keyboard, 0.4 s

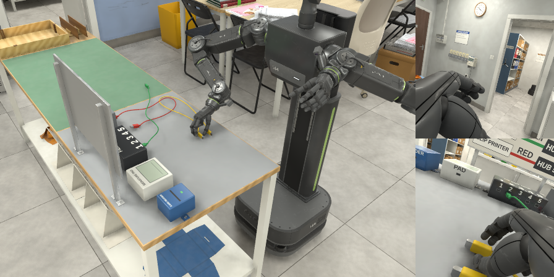R -15 900 1249, -1 90 -44, -85 -24 -46, 26, tips 14 35 103, 18 73 106, 3 73 105, -8 32 49, -18 31 46. L 253 514 884, -86 46 -22, -7 32 95, 81, tips 13 10 103, 18 -89 104, 3 -89 105, -11 -90 102, -24 -88 86. Base. Camera 912, 0 60 80, 100 -1 0

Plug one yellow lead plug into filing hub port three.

R> x7 thumb 2 3 -1 index 1 -13 0 middle 0 -12 0
